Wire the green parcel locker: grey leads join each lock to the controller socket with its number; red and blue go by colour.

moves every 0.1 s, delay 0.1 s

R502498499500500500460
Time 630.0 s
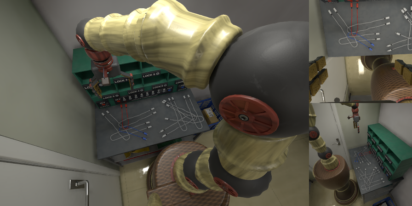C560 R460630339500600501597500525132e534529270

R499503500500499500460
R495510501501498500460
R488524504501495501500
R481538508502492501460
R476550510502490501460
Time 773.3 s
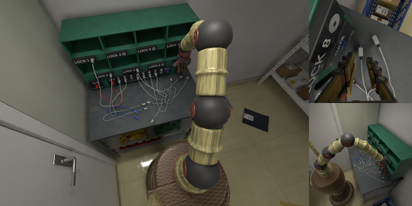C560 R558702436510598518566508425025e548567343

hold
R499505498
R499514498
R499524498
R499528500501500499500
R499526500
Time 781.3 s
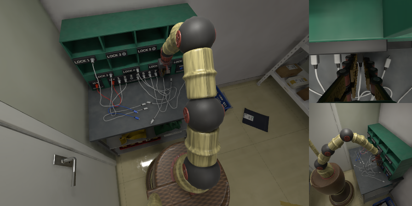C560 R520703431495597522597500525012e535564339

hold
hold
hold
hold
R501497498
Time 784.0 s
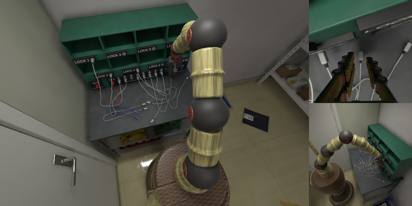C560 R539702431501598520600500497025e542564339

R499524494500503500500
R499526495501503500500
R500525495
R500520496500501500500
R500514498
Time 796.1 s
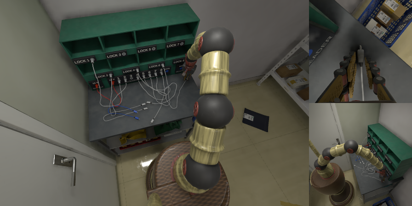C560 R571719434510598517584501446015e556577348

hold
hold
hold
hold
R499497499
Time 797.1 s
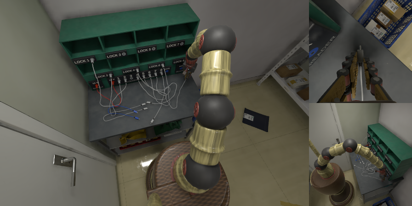C560 R571711433509598518590500456012e556570343

R500448497502465500500
R500447498502464500500
R500451498501466500500
R498463503501473500500
R497475509500482500500
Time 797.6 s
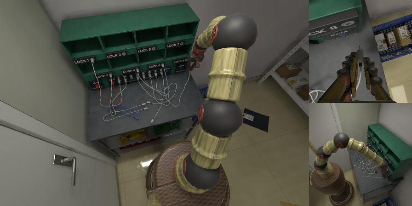C560 R571689433498597523600500508012e558559334

R496488514500491500500
R495494515
R496497509
hold
hold
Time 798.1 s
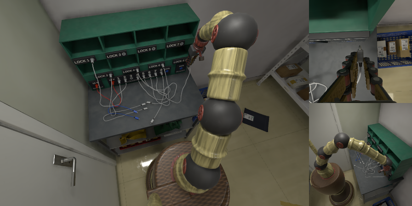C560 R570683439494597522597500525012e559560334

hold
hold
hold
R499499500
R498498502
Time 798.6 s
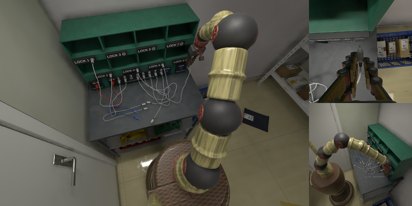C560 R570683439494597522597500525012e559560335

R498498504
R497498505
R497498504
R497498504
R498498504
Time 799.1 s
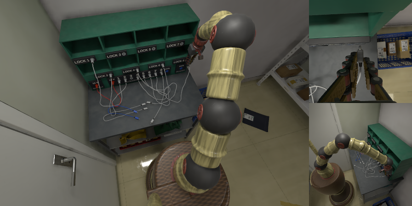C560 R569683441494597522597500525012e558562336

R498498505
R498498505
R497497506
R497497506
R497497508
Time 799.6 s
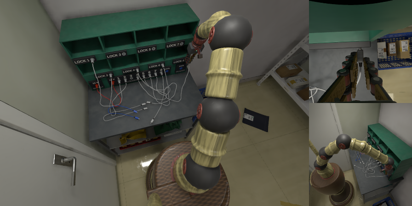C560 R568683444494597522597500525012e558563338

R497497508
R497496509
R496496511
R496496513
R499499500500500500500
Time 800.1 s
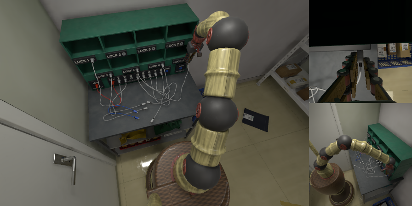C560 R568682446495598519597500525012e557566342

hold
hold
hold
hold
hold
R499499498
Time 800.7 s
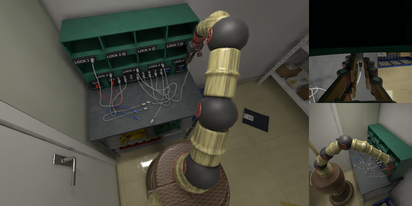C560 R568682445495598518597500525012e558565341

R499499497
hold
hold
R499499497500500500513
hold
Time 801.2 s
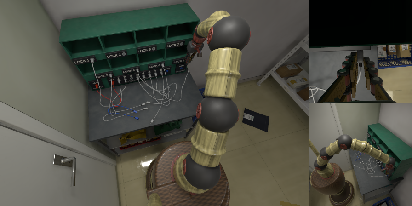C560 R568682444495598519597500525012e558564339

hold
hold
hold
hold
hold
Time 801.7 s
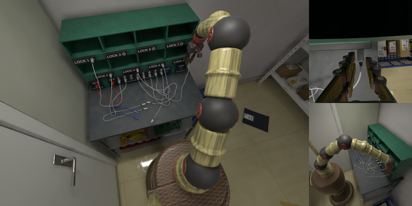C560 R568683444495598519597500525025e558564339

hold
R501495496
R502489491
R500483483500502500500
R497480473500507500500
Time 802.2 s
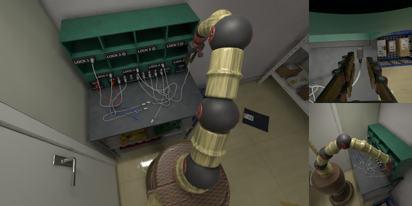C560 R569680441495598519597500525025e558563337

R489484462500514500500
R478492452500523500500
R466501450499530500500
R456506454499532499500
R450509459499532499500
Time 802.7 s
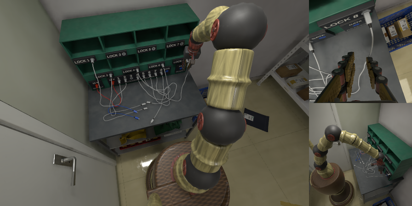C560 R556677419503598520599500483025e549548321

R448510461499532500500
R449510462499533501500
R449509462499533501500
R449510461499533501500
R448510461500533500500
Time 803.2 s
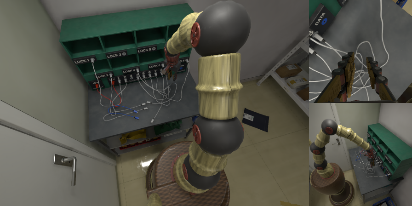C560 R529683400513598515574500432025e535545314

R449510462500533500500
R449510462500533501500
R449511462499533502500
R449511461499532502500
R449510462500532501500
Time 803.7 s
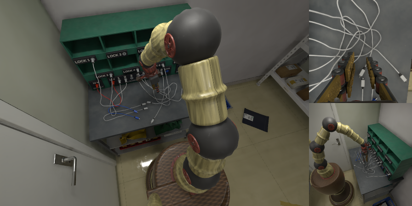C560 R505689383519598507530501405025e524546311

R449510462500533501500
R449510462500533501500
R449510463500533502500
R455512467499529502500
R465515475499523502500
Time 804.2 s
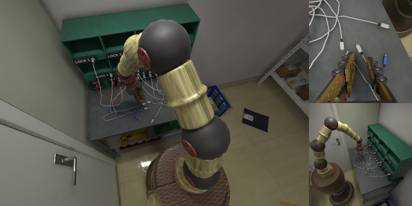C560 R479694364519598497474502403025e510550309

R479518484499515501500
R491519492
R498514497500502502500
R500506499
hold
